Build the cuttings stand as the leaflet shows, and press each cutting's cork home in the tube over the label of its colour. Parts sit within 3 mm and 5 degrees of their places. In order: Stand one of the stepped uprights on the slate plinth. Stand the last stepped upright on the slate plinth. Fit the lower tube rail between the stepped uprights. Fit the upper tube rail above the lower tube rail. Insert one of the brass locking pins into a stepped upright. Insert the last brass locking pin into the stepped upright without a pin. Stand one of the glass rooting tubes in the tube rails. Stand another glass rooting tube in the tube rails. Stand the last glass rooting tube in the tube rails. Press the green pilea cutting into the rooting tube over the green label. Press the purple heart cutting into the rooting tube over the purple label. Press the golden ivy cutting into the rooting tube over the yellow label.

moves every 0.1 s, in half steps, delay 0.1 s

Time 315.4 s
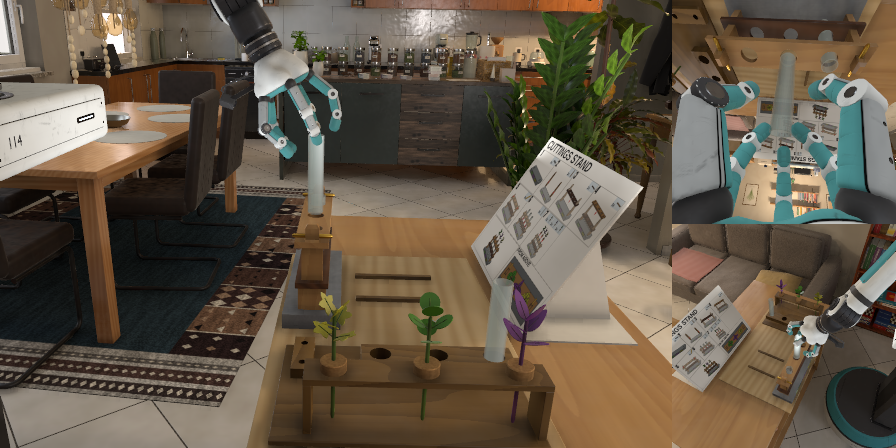C519 R489547494549587492571465561058t500445647i552483647m510512647r476533646l478492651e410418447

R498534499
R499546497
R499556497
R499558497
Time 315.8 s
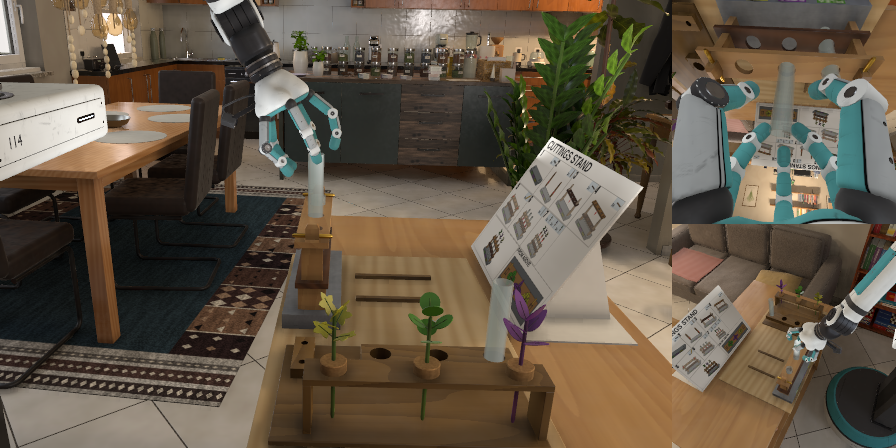C519 R489556495549587492571465561058t500445647i552483647m510512647r476533646l478492651e414421452

R499552497
R497546497
R497544497
R496546498
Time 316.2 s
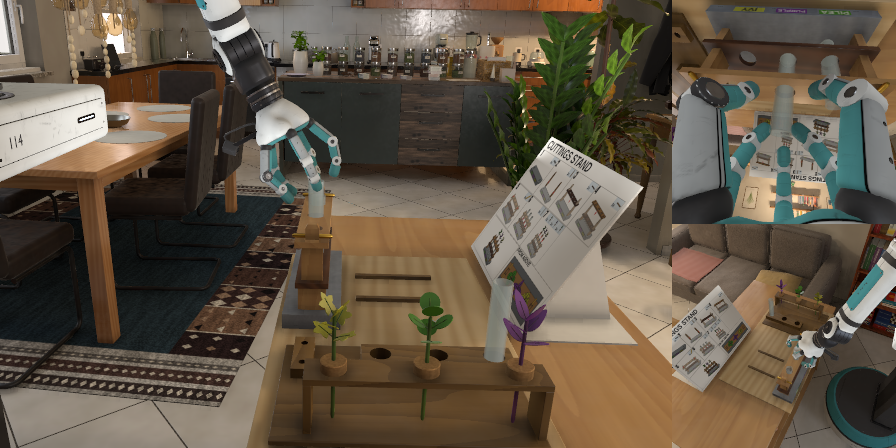C519 R489568495549587492571465561058t500445647i552483647m510512647r476533646l478492651e420427458

R498548499
R498540499
R497530497
R497514497
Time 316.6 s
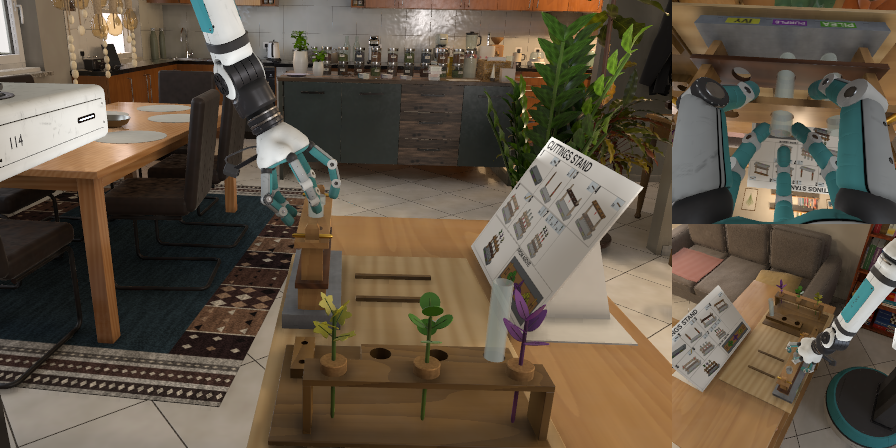C519 R489577495549587492571465561058t500445647i552483647m510512647r476533646l478492651e425433463

hold
Rm493494496
Rm495496497
Rm504505500l493500500
hold
